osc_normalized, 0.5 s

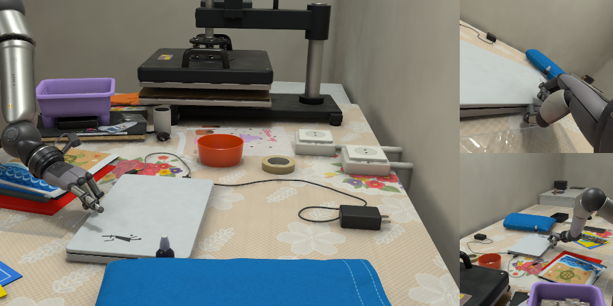R 319 -589 22, 37 -36 -86, 2 -92 40, 1, tips 12 21 92, 17 32 57, 6 37 62, -15 122 82. Camera 5 -1340 430, 59 72 -35, 78 -63 2

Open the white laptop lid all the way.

[0.002, 0.001, 0.013, -0.143, -0.140, 0.002, 1.00, 0.000, 0.000, 0.000, 0.000, 0.000, 0.000, 0.000, 0.000, 0.000, 0.000, 0.000, 0.000]
